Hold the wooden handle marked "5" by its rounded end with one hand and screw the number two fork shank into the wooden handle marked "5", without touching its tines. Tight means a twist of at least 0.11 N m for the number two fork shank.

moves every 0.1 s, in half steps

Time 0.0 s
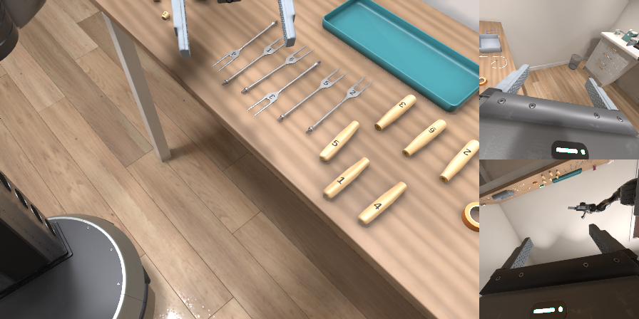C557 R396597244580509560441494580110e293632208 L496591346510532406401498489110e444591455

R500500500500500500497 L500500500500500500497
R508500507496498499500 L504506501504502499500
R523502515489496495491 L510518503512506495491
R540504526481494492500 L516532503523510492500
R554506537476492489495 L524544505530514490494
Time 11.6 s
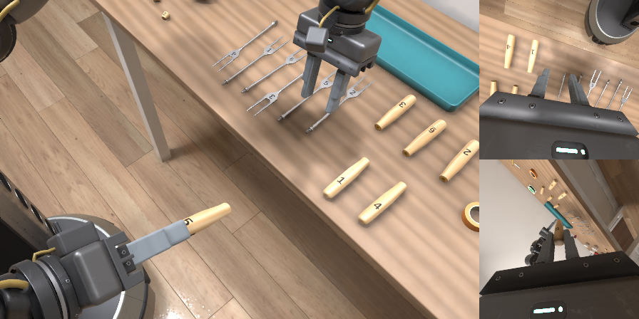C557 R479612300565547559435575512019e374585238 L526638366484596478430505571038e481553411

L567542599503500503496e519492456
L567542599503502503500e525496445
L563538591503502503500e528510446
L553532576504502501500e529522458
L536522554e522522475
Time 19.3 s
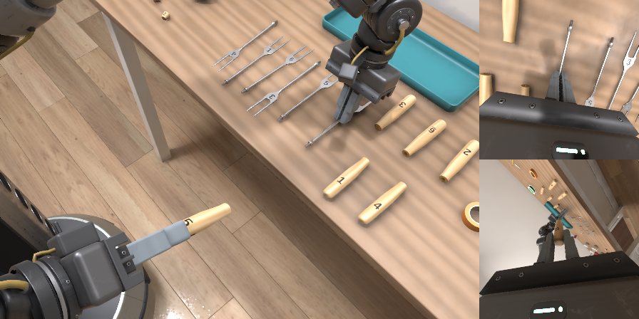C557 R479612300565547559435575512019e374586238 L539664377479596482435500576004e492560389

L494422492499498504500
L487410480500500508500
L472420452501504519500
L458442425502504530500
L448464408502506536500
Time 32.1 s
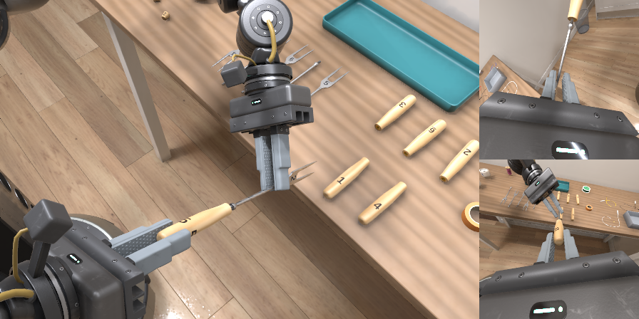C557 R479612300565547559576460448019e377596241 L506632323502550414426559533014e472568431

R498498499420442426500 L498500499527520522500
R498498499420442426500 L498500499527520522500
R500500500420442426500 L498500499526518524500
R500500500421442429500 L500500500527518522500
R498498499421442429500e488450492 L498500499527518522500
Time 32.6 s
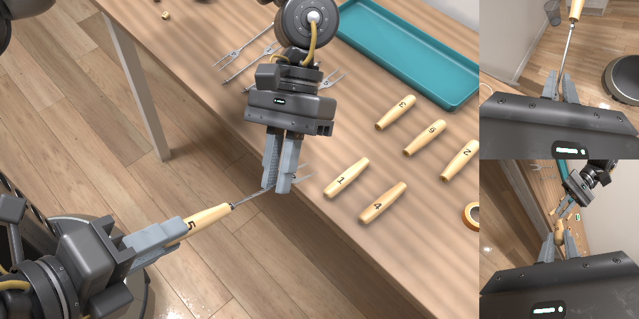C557 R479611300565548559539412528019e374586238 L506633323478566429424534555014e479569424

R498498499425446430500 L498500501525518522500e542522448
R498500499427446430500 L499498504525516522500
R500500500428448433500 L499498504523516521500
R500498500426448432500 L498498499523518521500
R498498499424446432500 L496498499525518522500
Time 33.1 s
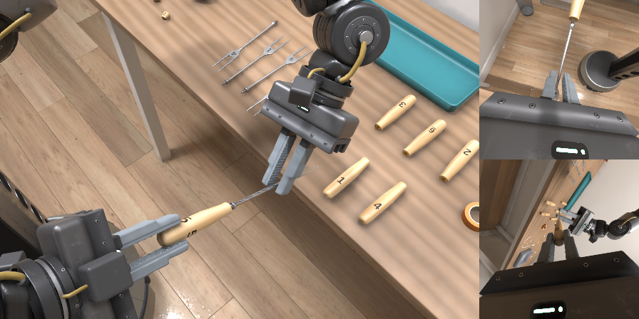C557 R479611300566547559469446578019e372576238 L506632324456573447429508570014e487566409

R499498498423442429500 L496498499527518522500
R499500498421442429500 L496500501527518522500
R500500500422442427500 L498502501524520524500
R500498500422442427500 L499500502524520524500
R500498500422442427500 L499500502524518524486
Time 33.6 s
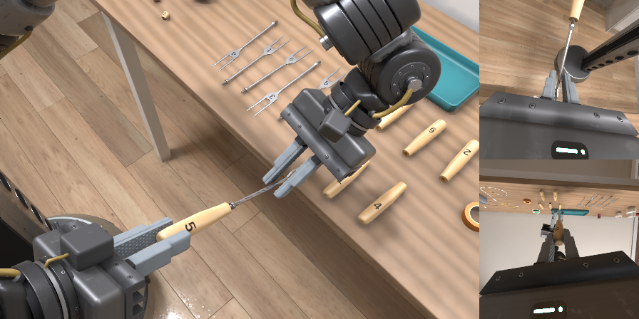C557 R479611300565547559425531558019e372566241 L505632324435570472443478579014e491554382

R498498499420442426500 L498500501527518522500
R498500501429450435500 L496500501523516519500
R498500501480486482500e501486511 L498498499507504506500
R499500502537526532500 L500500500489490488500
R499498504573552565500 L499498502477482479500
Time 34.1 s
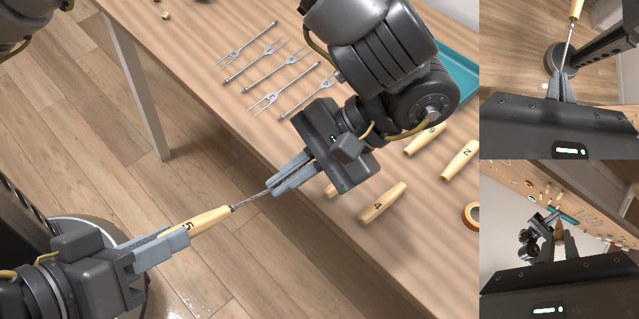C557 R479612299565547559427559534019e372562244 L505633324429568482449468580003e492553368

R498496506580558574500 L499498502474480476500
R499498502582560574500 L501498498474480476500
R501500498580558574500 L502500494474480476500
R501500498580558574500 L501500496475480478500
R500500500580558574500 L501500498475480478500
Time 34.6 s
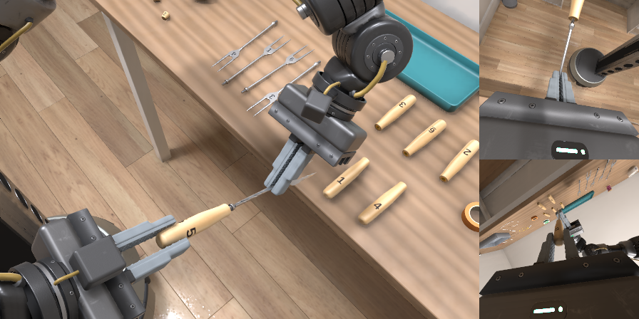C557 R479611299565547559452466581019e372571239 L505633324450573454432500573003e489558397

R499500502581558572500 L502500499473482478500e479554600
R499500502581558572500 L501500498474482476500e475556593
R500500500579558571500 L501500496475482478500e472548581
R498498499579556571500 L499500496475482478500e466530571
R500498500578556569500 L501500496475482478500e462502558
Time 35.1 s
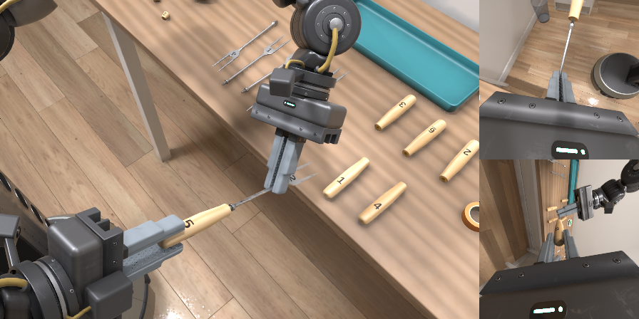C557 R479611299565548559526413542019e373582238 L506633323472568432425529559003e483570419

R499498502580558569500 L501498498476480476500
R499500502581558572500 L500498500476480476500
R499500502581558572500e509540505 L500498500474480476500
R499500502581558572500 L500500500474480476500
R500500500581558572500 L500498500475482478500
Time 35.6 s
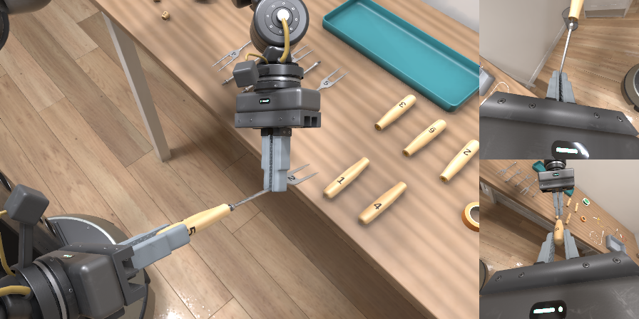C557 R478611300565548559573438470019e375592239 L506633323495556417425553540003e474568429

R500500500581558572500 L500498500475482478500
R500500500581560572500 L500498500476482476500
R500500500579558571500 L500498500474482476500
R500500500581558572500 L500498500474482476500
R502500501581558572500 L500498500473482478500
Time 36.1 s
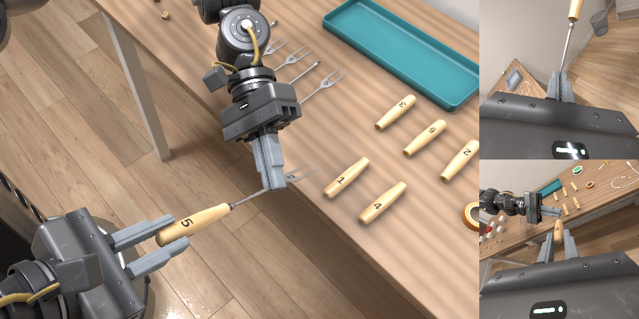C557 R478611300565548559550531419019e378601244 L506632323520533408434574512003e471571433

R500500500578558569500 L500498500475484478500
R501500498553538547500 L500498500484488485500
R501500498525518520500
hold
hold
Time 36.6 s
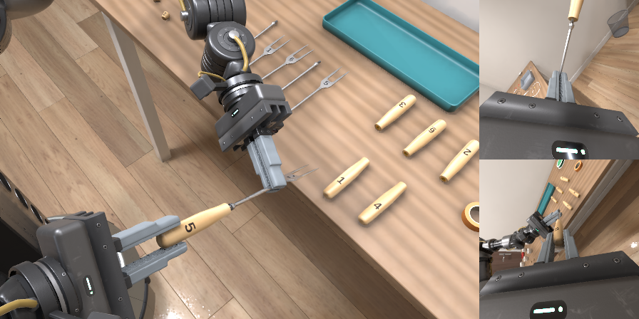C557 R479612300565547559520565427019e380605247 L506632323529523407441580501003e473575433

hold
hold
hold
R502498501
hold
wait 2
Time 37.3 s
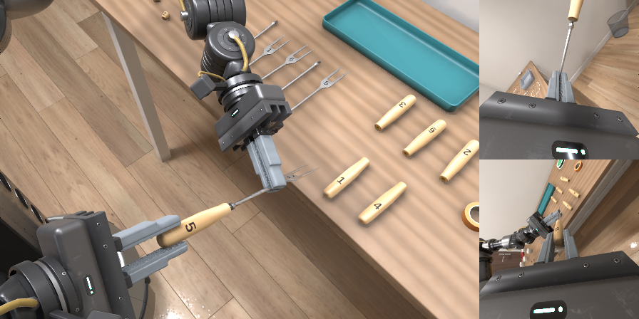C557 R479611300565547559520565426019e380605247 L506632323529523407440580501003e473575433

R500500500471480473500 L496500499508508509511
R500500500441458445500 L497500497518516518500
R500500500422444427500e487472473 L497500497525520522500
R498500499418442426500 L498500499527520522500
R498498499418442426500 L499502502527518522500
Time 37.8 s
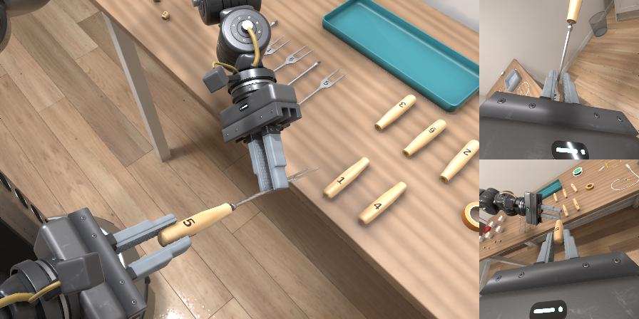C557 R479612300566547559562511422019e378600243 L506632323515538409432571518014e471570433

R498498499421442429500 L500502500526518524500
R500498500421442429500 L500502500526518524500
R501500498422442427500 L500500500527520522500
R498500499420442426500 L500500500527520522500
R498500499420442426500 L498500499527518522500
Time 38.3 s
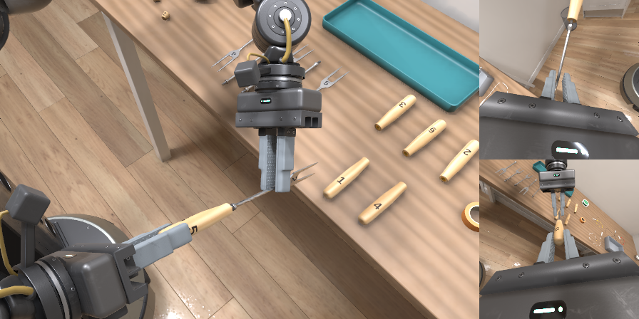C557 R479612300565547559569430479019e375591239 L506633323491558419425549543014e475568428

R498498499420442426500 L498500499527518522500
R500498500420442426500e490452493 L498498501527518522500
R500498500424446432500 L499498502525518522500
R498500499429450435500 L499498502523516521500e539510447
R498500499431450436500 L499498502523516521500
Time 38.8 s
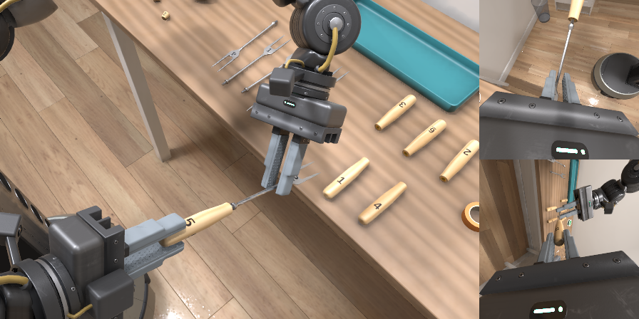C557 R479611300565548559518415549019e373581238 L506633323471569434425526561014e484572418

R499500498431450436500 L498498501523516521500
R498498499427448435500 L496498499523518521500e520426412
R498498499425444430500 L496498501525518522500
R498498499422442427500 L496498501527518522500
R501500498420442426500 L498500501527518522500
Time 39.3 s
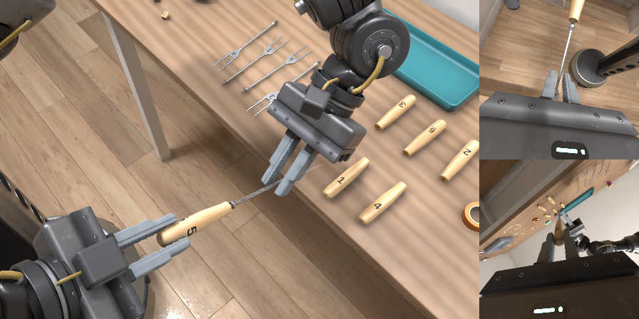C557 R479611300565547559445476580019e372571239 L505632324447573457433496574014e489557396

R500500500419444428500 L498500501525518522500
R500500500419442428500 L497500503524518524500
R499498502422442427500 L497500503524518524486
R500498500420440426500e502462528 L497500503526520524500
R498500499448462451500 L498500499
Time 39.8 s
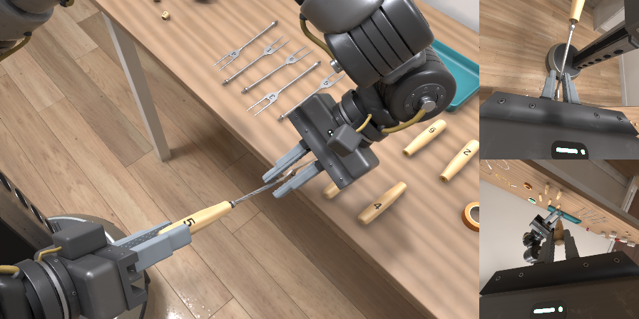C557 R479611300565547559427561531019e372562244 L505632324428567482449468580009e492553368

R499500498505504504500 L499500498499500498500
R497498503554538549500 L500500500482486484500
R498496506577554571500 L499498502475482478500
R499498504580558574500 L502498501474480476500
R500500500581560572500 L503500497474480476500
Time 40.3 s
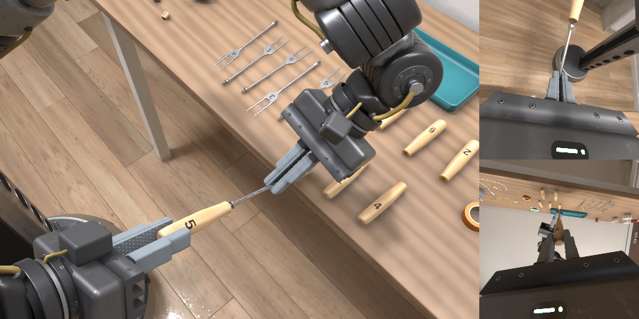C557 R479611300565547559426522564019e372567241 L505632324437571469441482579004e491554382

R499500498582560574500 L502500494474480476500
R498498499581558572500e501536488 L501500496475480478500e486550611
R500498500581558572500 L502500499475480478500
R499500502577556571500 L502500501475480478500
R500500500574554568500 L502500501477482479500e478566589
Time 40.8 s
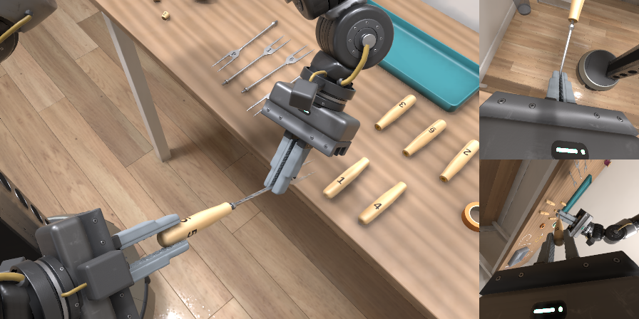C557 R479611300565547559478437575019e373576238 L505632323459572445428511569004e487566409

R498500499573552565500 L501502498477484479500e474550574
R499498498569552562500 L499500496479484479500
R499498498571552565500 L499500496477482479500e462496551
R500498500576556568500 L501498498477482479500
R499498502580558569500 L499500502475480478500
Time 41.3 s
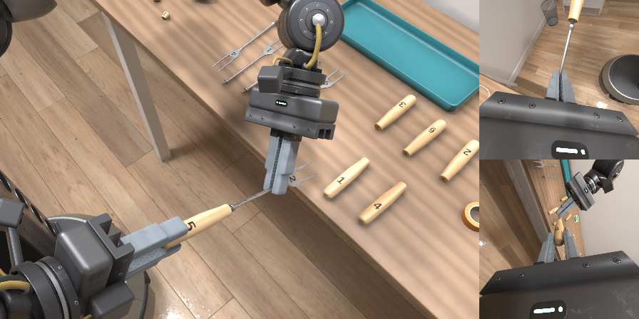C557 R479612300565548559546413520019e374586238 L505633323480565427424537554004e479571424

R499498502581558572500 L499498502474480476500
R500500500581560572500 L499500502474480476500
R500500500581560572500 L500498500476482476500
R501500498581560572500 L500498500476482476500
R501500498581560572500 L500498500476482476500
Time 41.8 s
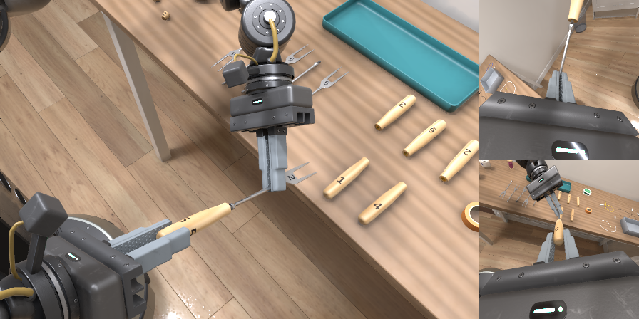C557 R479611300565548559576469442019e377596242 L506632323505549413427561530004e472569432

R500500500580558569500e508536515 L500498500473482478500
R500500500582560570500 L500498500474482476500
R500498500581558572500 L500498500474482476500
R501498498578556569500e509526519 L500498500475484478500
R502500501553538547500 L501498502484490485500
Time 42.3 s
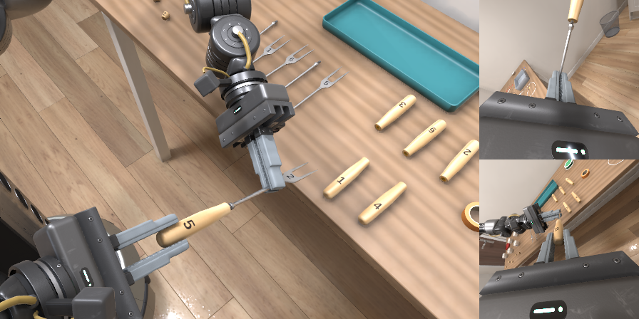C557 R479611300565548559538548421019e380603246 L506632323525528407437577507004e472575434

R500500500525518520500
hold
hold
R499498498
R501498498485490487500 L498500499503504505510
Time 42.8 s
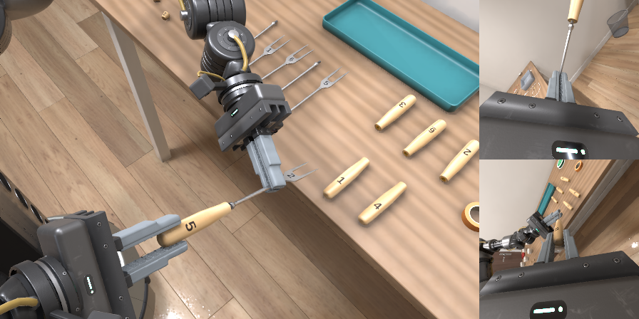C557 R479612300565547560520565427019e380604247 L506632323529523407441580501004e472576434

R501498498457470460500e489480480 L498502499513510512500
R498498499433452438500 L496502499521516521500
R496498499421444429500 L496500499524520524500
R498498499422442427500 L496500499526520524500
R500500500420442426500 L500502500527518522500
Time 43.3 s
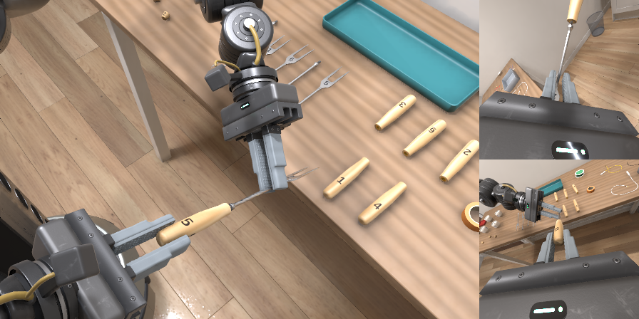C557 R479611300565547559566504425019e377598242 L505632323513540409430569521014e471570433

R500500500420442426500 L500502500527518522500
R500498500420444426500 L500500500526518524500
R498498499420442426500 L498500501526520524500
R498500499420442426500 L498500499527520522500
R501500498421442429500 L498502499527518522500
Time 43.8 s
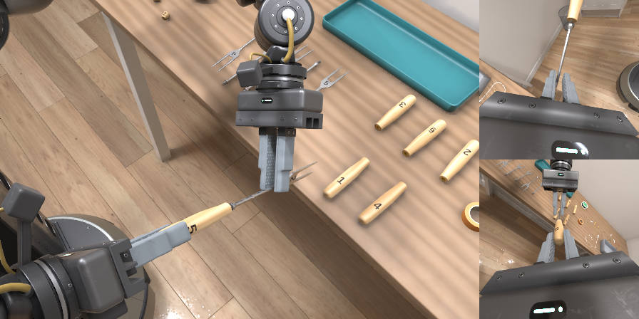C557 R479611300565547559566426486019e375589239 L505633323490560420424547545014e476569428

R500500500420442426500 L500500500527518522500
R500498500423444429500e491454495 L500500500525518522500e542530456
R498500499433452438500 L498498501522516519500
R499500498441458447500 L498498501520514518500
R498500499442458448500 L499498504520512518500
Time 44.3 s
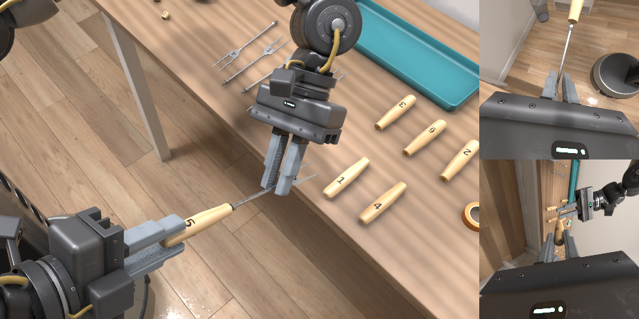C557 R479612300565548559510417555019e373580238 L505632323468570436425523563014e485574418

R498498499440456443500 L498498501520514518500
R498498499435452439500 L498498499522516519500
R498498499429448435500 L496500499523518519500
R500498500423444429500 L498500501525518522500
R500500500422442427500 L498500501525518522500
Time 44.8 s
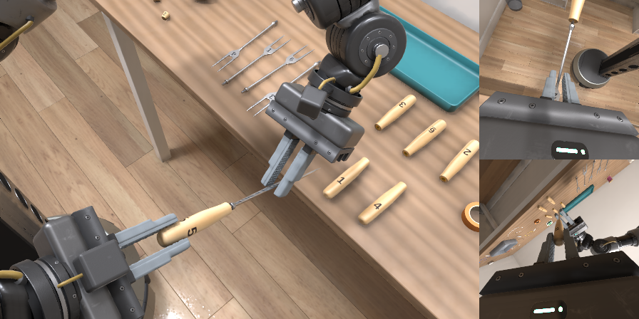C557 R479611300565547559449470580019e372571240 L505632324449573455433498574014e490560398

R500500500420442426500e498454520 L498500501526518524500
R498500499421442429500 L498500501524518524500
R498498499419442428500 L498500501524518524486
R498500499420442426500 L497500503525520522500
R500500500435452439500e502484513 L498500501522516519500
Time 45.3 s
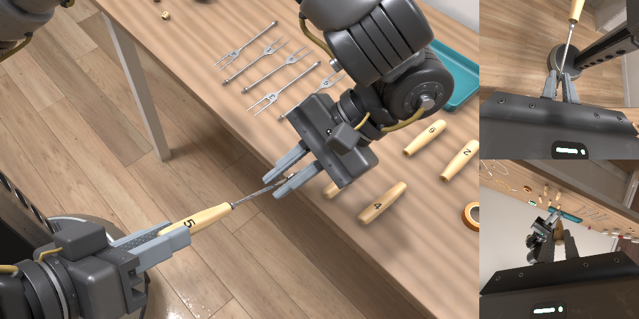C557 R479611300565548559426557536019e372561245 L505632324429568480448469580010e492553369

R500500500487490488500 L498500499505504504500
R499498502541530537500 L499498498487490488500
R499498504574554566500 L500498500475482478500
R498498506581558572500 L499498502474480476500
R499500502582560574500 L501498498474480476500e487516621
